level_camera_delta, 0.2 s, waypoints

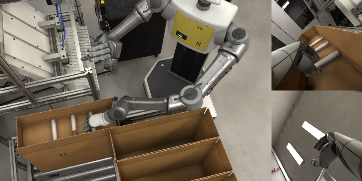R -172 967 563, -75 -42 -51, 60 -75 -28, 42, tips 14 22 134, 25 79 135, 6 80 135, -11 81 131. L -205 1463 438, -22 97 -9, 95 23 20, 31, tips 15 -27 134, 25 -74 135, 6 -73 135, -11 -74 131. Camera 2368, 1 91 40, 100 -1 0

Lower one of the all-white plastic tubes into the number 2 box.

R500500500500500500499t500500500r500500500 L500504500500500500493t500497500i500505500m500505500r500505500
